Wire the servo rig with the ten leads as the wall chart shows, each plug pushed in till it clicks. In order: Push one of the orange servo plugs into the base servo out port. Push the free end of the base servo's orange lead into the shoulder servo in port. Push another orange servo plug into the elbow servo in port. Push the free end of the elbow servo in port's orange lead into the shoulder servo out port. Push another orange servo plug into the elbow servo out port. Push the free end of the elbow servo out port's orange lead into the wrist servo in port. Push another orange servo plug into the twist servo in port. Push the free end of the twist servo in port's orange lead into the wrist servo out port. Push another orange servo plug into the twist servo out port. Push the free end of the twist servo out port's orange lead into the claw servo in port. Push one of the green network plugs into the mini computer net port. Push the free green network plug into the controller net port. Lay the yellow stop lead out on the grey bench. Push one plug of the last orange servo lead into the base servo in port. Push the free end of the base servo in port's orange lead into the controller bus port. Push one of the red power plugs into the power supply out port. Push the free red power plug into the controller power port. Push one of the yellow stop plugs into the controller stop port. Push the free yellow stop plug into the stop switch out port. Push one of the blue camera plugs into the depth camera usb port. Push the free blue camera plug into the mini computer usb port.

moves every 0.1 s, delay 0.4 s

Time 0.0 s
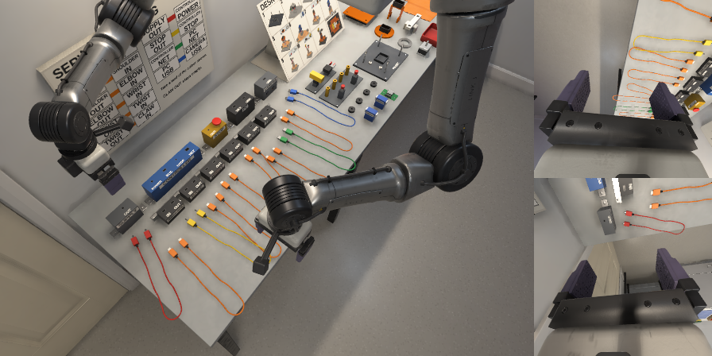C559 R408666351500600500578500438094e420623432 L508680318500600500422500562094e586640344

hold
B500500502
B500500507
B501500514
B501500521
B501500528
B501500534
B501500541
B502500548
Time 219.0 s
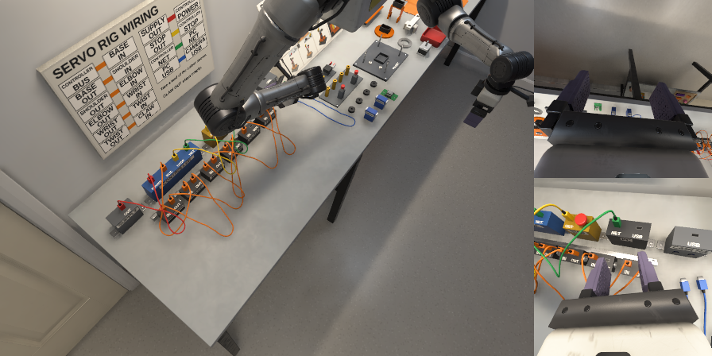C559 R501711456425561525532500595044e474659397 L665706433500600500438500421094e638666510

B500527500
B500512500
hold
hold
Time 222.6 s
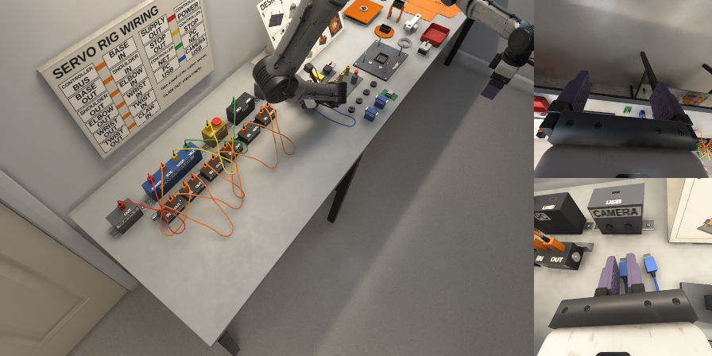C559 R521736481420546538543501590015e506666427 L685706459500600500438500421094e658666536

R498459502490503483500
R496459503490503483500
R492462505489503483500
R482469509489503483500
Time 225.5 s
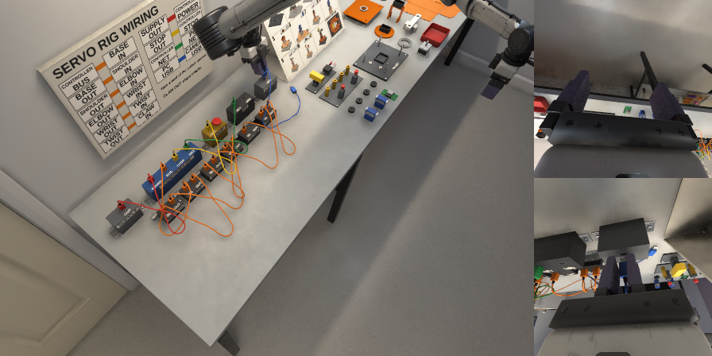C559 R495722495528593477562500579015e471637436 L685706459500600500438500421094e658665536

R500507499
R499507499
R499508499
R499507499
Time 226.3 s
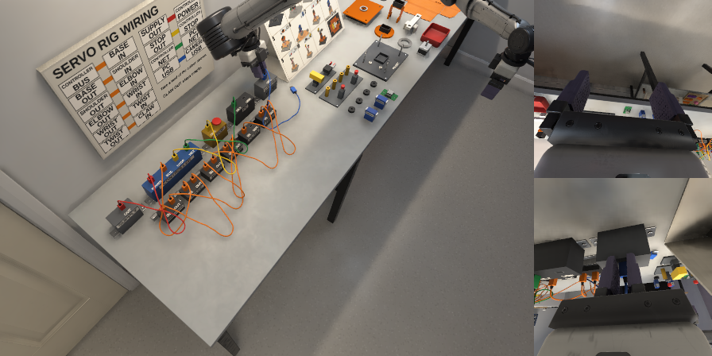C559 R495726496530592477562500579015e473639438 L685706459500600500438500421094e658665536

hold
hold
hold
hold
hold
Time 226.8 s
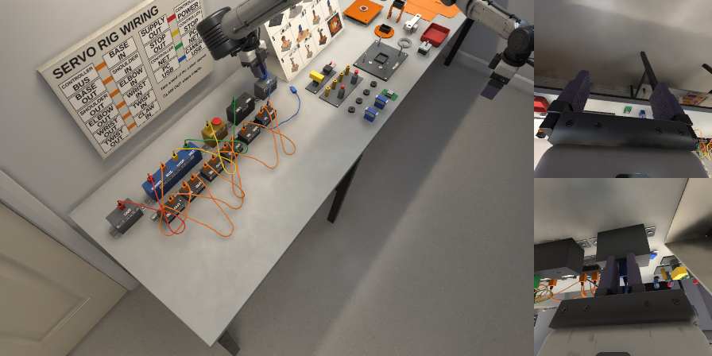C559 R495726496530593477562499579015e473639438 L684706459500600500438500421094e658666536

R499497501501501502500
R499493501504502504500
R499486501508503507500
R500480500511504510500
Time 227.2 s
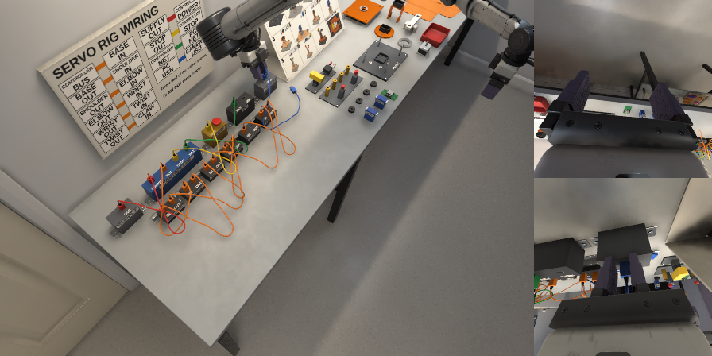C559 R495726495530593477562500579022e473639438 L684706459500600500438500421094e658666536

R501476500513505511500
R502474501514505511500
R504474501514505511500
R509475501514505512522e498495480
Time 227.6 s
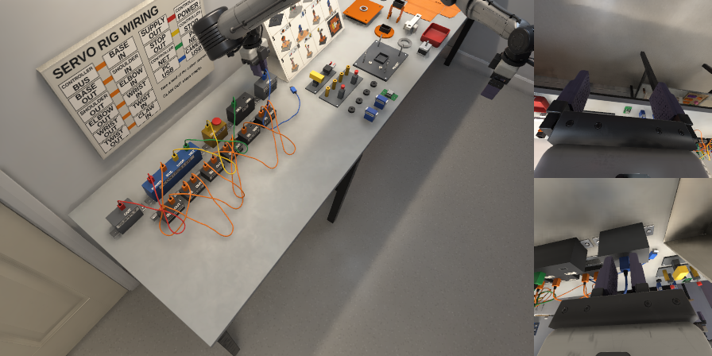C559 R495722496522596484564498577022e471637435 L685706459500600500438500421094e658666536

R515479500514505512500
R520484500514505511500
R523489500514505511500
R525493500513505512500
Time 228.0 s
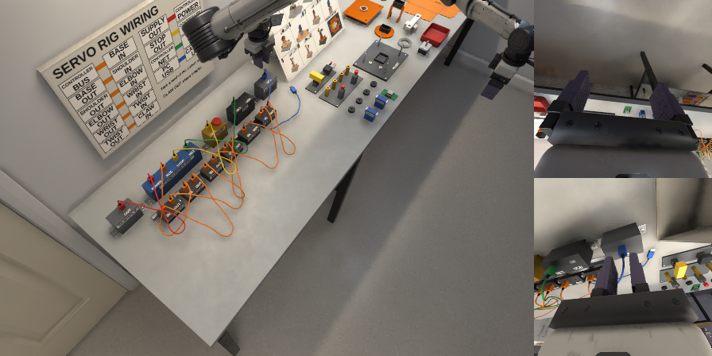C559 R496711496505600503570494571022e467631426 L684706459500600500438500421094e658666536

R526497499513505512500
R526500499514506511500
R525502499514505511500
R524505499514505512500
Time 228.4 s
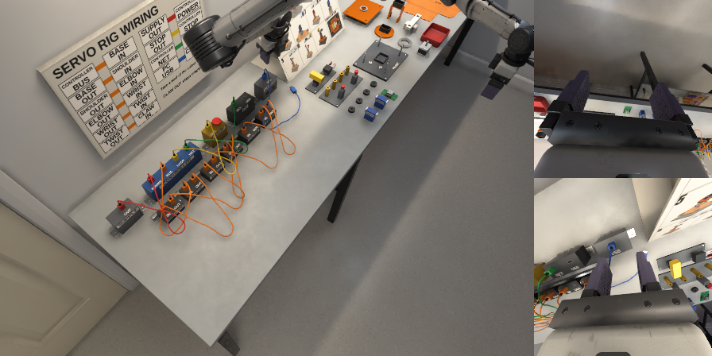C559 R505705496490597523576493564044e468632420 L684706459500600500438500421094e658665536

R523508500514505512500e522523491
R521511499514505512500
R518513498514505512500
R513514498514505511500
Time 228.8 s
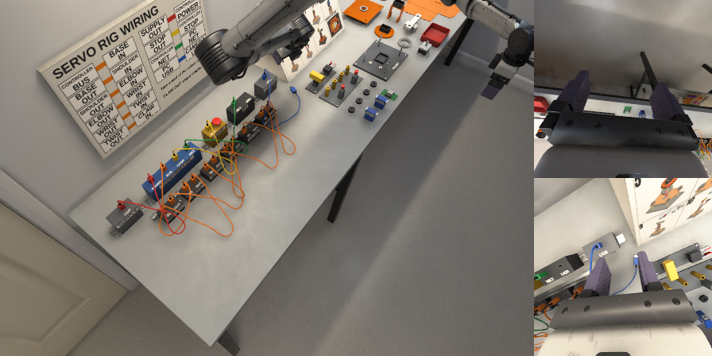C559 R515705495477587543582494557044e474639417 L684706458500600500438500421094e658665536

R508511499512505510500
R504507499509504508500
R501503500505502504500
R500501500502501501500
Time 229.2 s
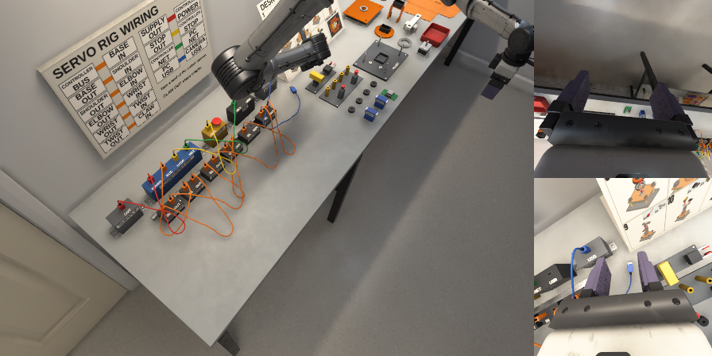C559 R524709495467572561587498550044e482648413 L685706459500600500438500421094e658665536

hold
hold
hold
R500509500506500503481
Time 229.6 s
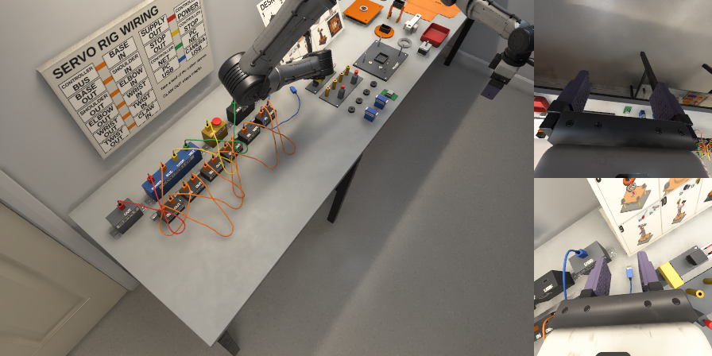C559 R525712494464562570589500546044e486651411 L685706459500600500438500421094e658665536

R500519499512500507500
R502531498515500508500
R502537498514500507500
R501538499509500505500
R500534500
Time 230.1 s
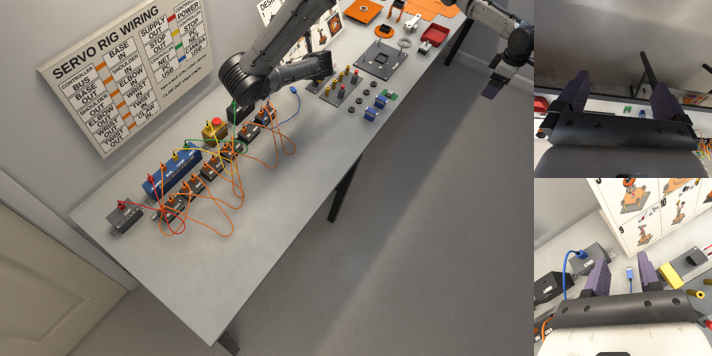C559 R525713495463559572589500546044e487652411 L684706459500600500438500421094e658665536

R499529500500500500500
R500524500
R500517500
R500512500
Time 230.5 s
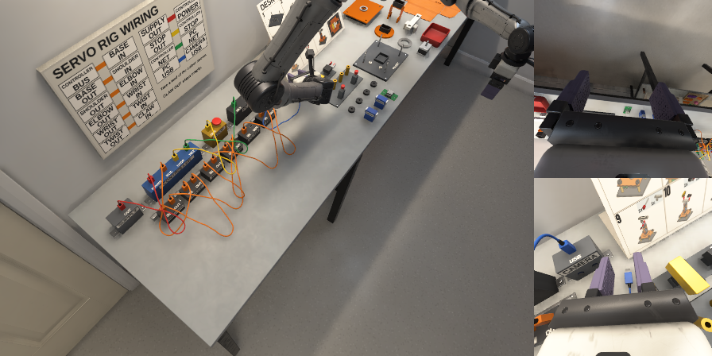C559 R525727494458541581589500546028e496659413 L685706459500600500438500421094e658665536

hold
R500502499
hold
R500500500500500500475
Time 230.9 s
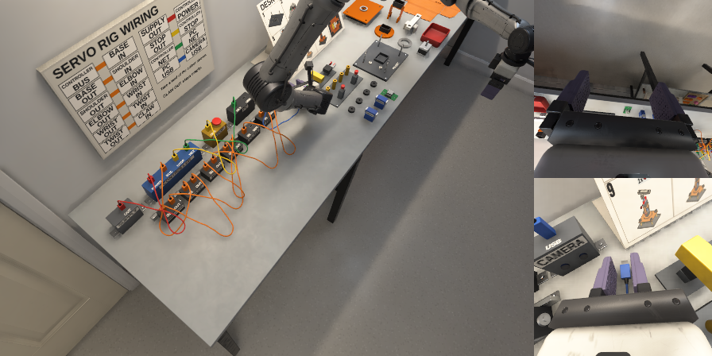C559 R525738494458540581589500546025e501663417 L685706459500600500438500421094e658665536

R500500500
hold
hold
hold
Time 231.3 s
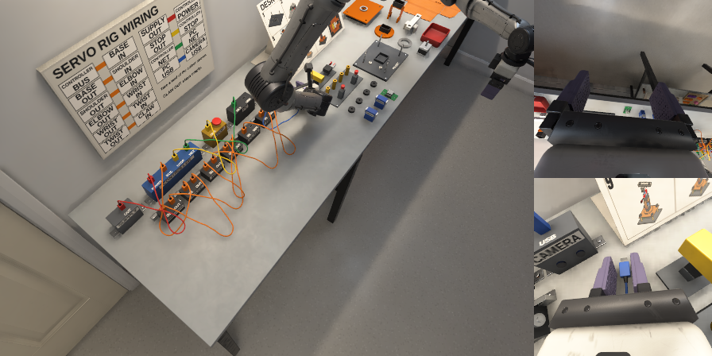C559 R525739494458541581589500546025e502663417 L685706459500600500438500421094e658665536

hold
hold
hold
R499495500498500499500
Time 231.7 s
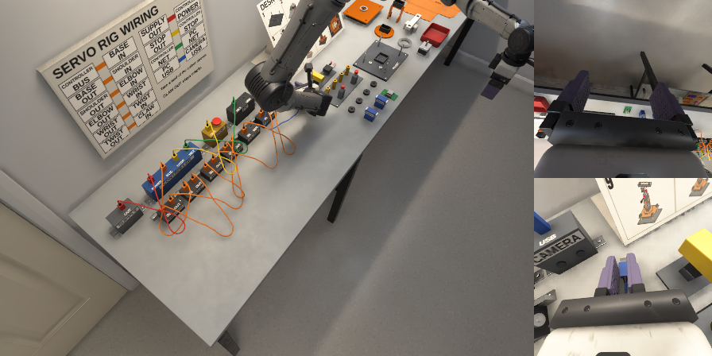C559 R525739494458540581589500546015e502663417 L685706459500600500438500421094e658665536

R499487501496499497500
R498475502492497493500
R498465502489495490500
R498457502487495489500
R498453502486495489500
R498452502486495488500
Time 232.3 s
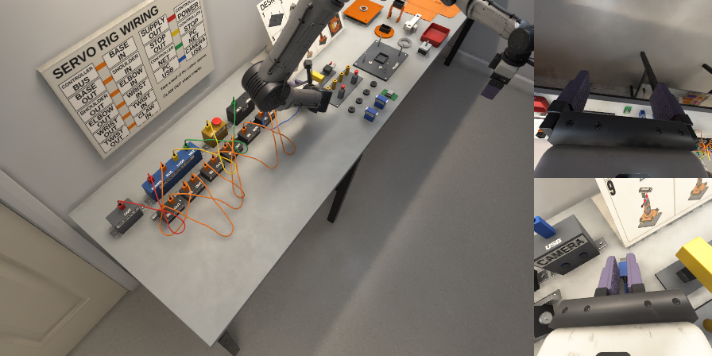C559 R525735494459545579588499547015e500662416 L685706459500600500438500421094e658665536

R496454501486495488500
R486459495486495488500
R475466489486495489500
R463477482486494489500
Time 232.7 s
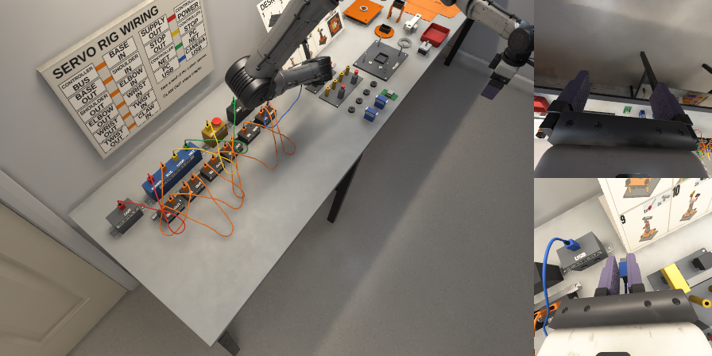C559 R524717495462566565584495554015e490654412 L684706459500600500438500421094e658665536

R457487479486494489500
R455495477486494488500e478463479
R455500477486495488500e483465480
R455504476486495488500
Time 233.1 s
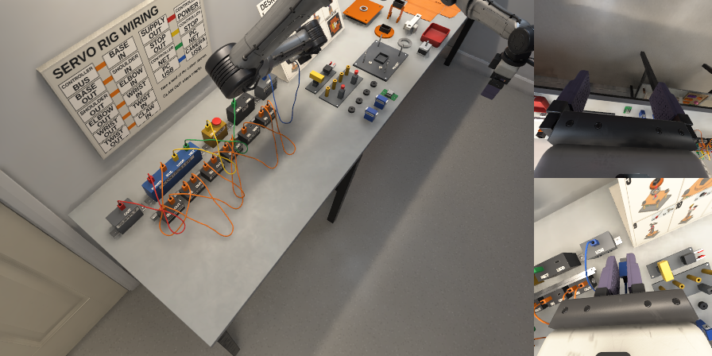C559 R517701492471583548579493561015e479645411 L685706459500600500438500421094e658665536

R455507476486494488500
R456514476486494488500
R460520478486495488500
R471529483486495489500
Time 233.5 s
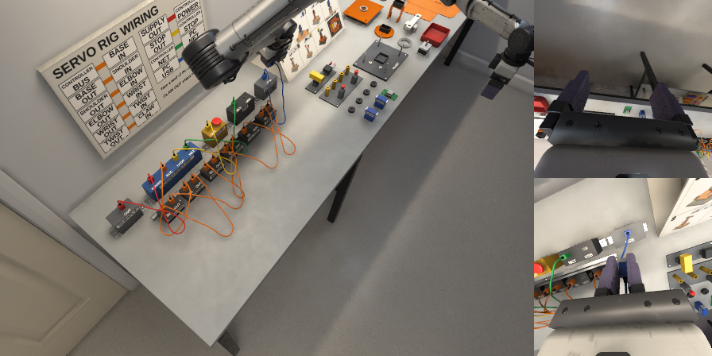C559 R499699482483594528573493568015e470629403 L685706459500600500438500421094e658666536

R482534490486495489500e499511519
R493529496488496490500
R498520499491496492500
R499509499495498496500
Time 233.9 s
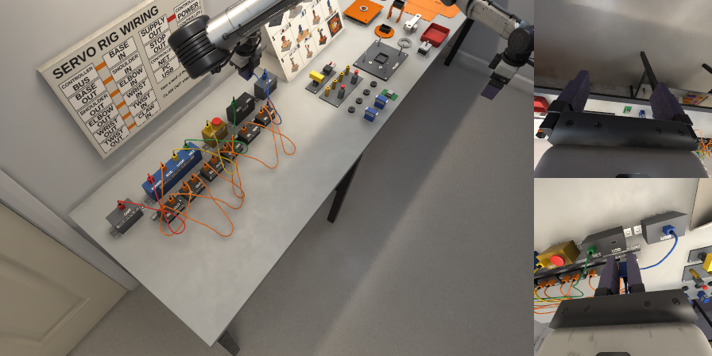C559 R480708472500600505566496575015e465619402 L684706458500600500438500421094e658665536

R500503499
hold
hold
hold
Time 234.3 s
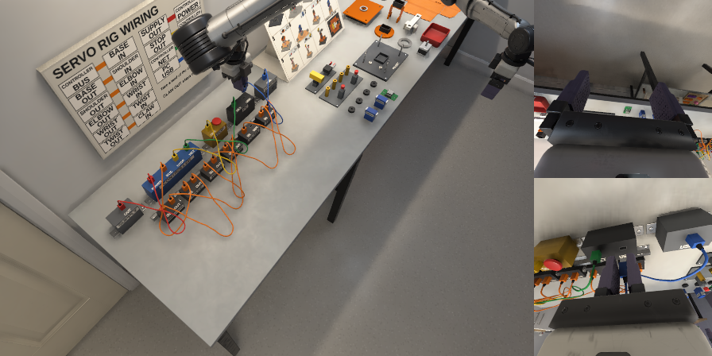C559 R478717471511599492561499579015e465623408 L685706459500600500438500421094e658665536

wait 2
R499505501495500495500
R498511502491500490500
R498513504490500487500
R498512502491500487500
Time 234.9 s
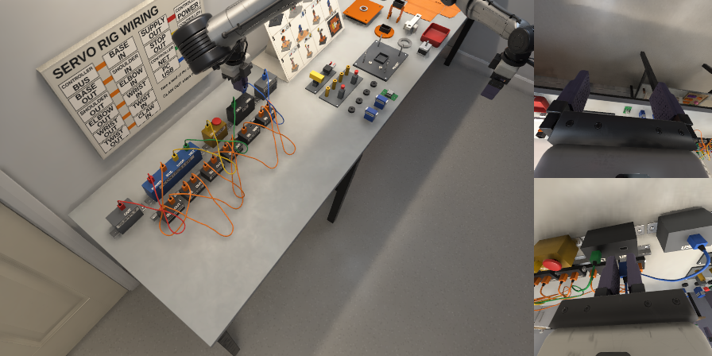C559 R478717471511599492562500579015e465624409 L685706459500600500438500421094e658665536

R499509500494500492500
R499506500
R500505500
R500506500
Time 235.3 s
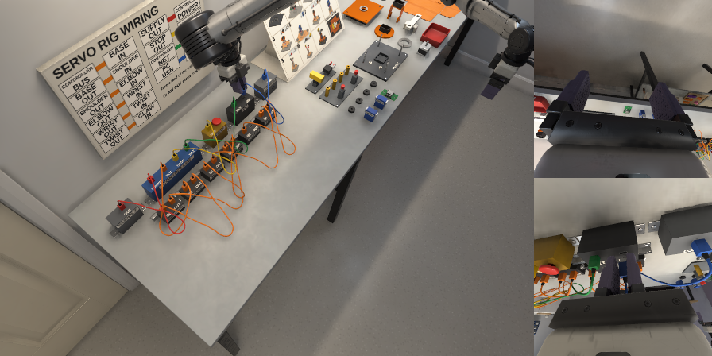C559 R477721472525595480562500579015e465626416 L684706459500600500438500421094e658665536

R500506500
R500507500
R500508500
R500508500
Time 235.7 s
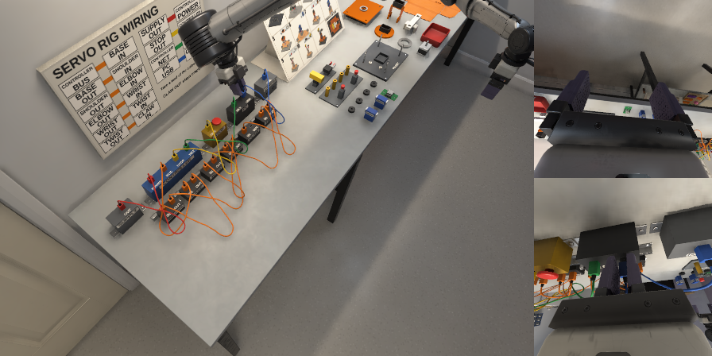C559 R477724472529593477562500579015e466629420 L684706459500600500438500421094e658665536

R500507500
hold
hold
R500502499501500501515
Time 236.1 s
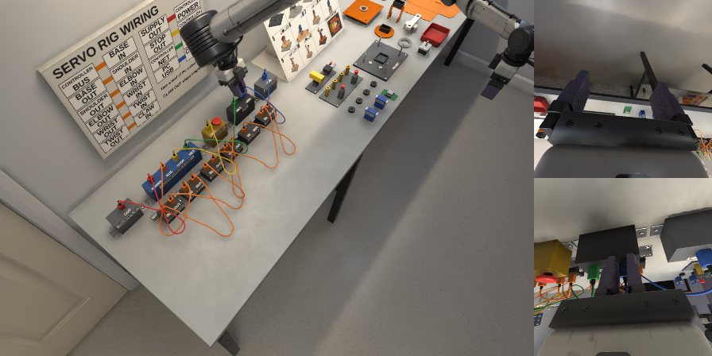C559 R477726472530592477562500579015e466630421 L684706459500600500438500421094e658665536

R500501499501500501507
R500500499
hold
hold
R500500501
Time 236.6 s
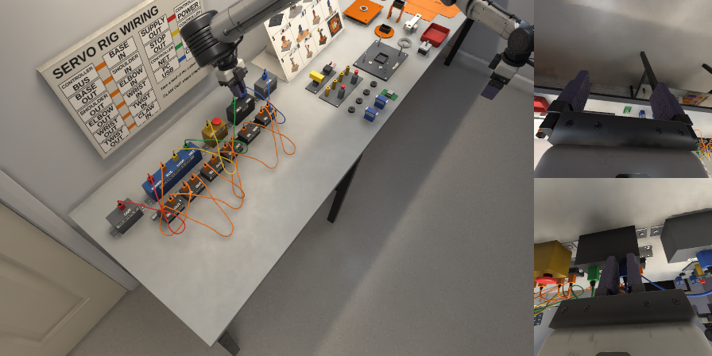C559 R477726472530592476562500579015e467630421 L684706459500600500438500421094e658665536

hold
hold
hold
R500495500500500501500
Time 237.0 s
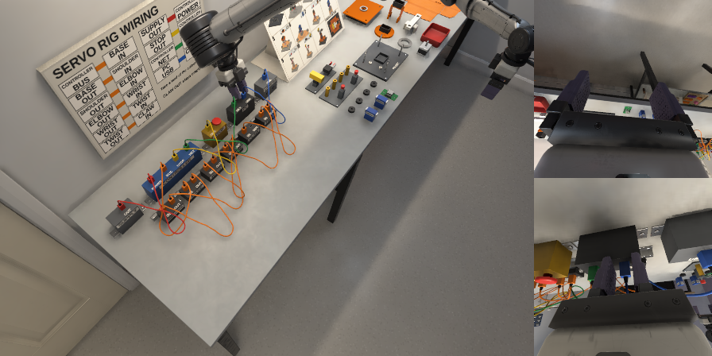C559 R477726472530593477562500579022e467630421 L684706459500600500438500421094e658665536

R500488500502500503500
R500476500504500505500
R500466499505500507500e496485473
R501458499506500508500e498485469
R504456497507500508538e501486466
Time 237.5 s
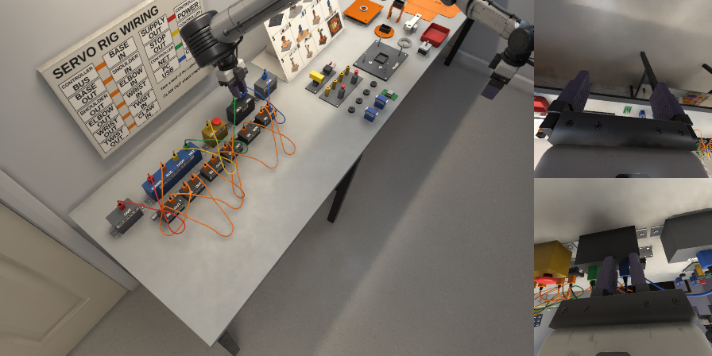C559 R477725472529593477562500579022e466630421 L685706459500600500438500421094e658665536

R508455494507500509500e502484466
R511457491506500509500e506488466
R514460490506500508500e506488469
R514466489506500508500
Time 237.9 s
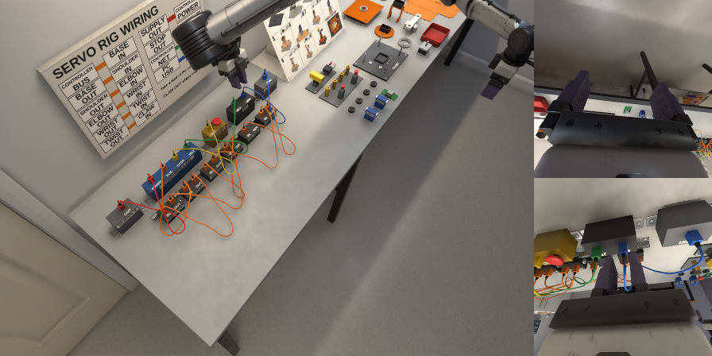C559 R477712472520597484562500579022e465624411 L684706459500600500438500421094e658666536

R511475492506500507500
R507484495505500505500
R504493498
R501498499
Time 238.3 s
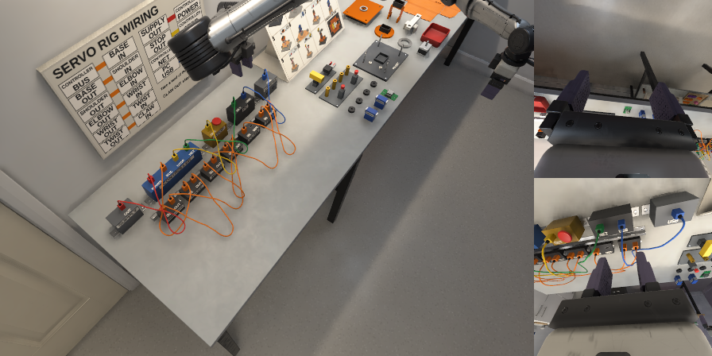C559 R482694469508599493562501579044e466618397 L685706459500600500438500421094e658665536

hold
hold
hold
hold
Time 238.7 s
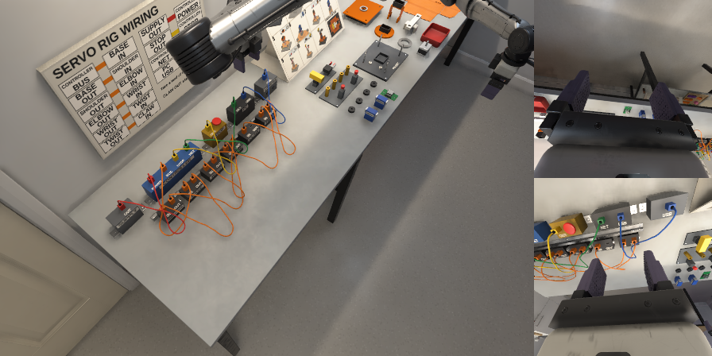C559 R485687466500600500562500579060e467614391 L685706459500600500438500421094e658666536

hold
hold
hold
hold
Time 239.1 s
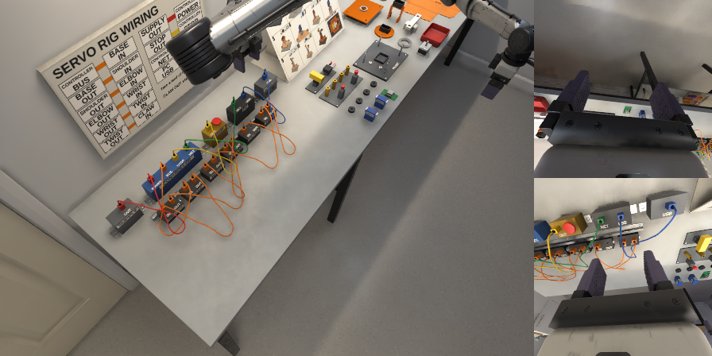C559 R485687466500600500562500579060e467614391 L685706459500600500438500421094e658666536

hold
hold
hold
hold
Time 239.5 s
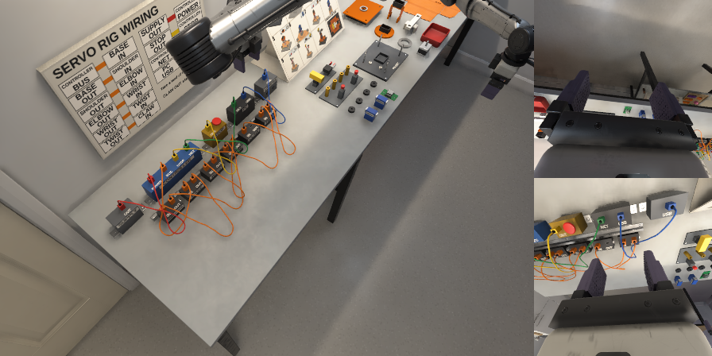C559 R485687466500600500562500579060e467614391 L685706459500600500438500421094e658666536

done
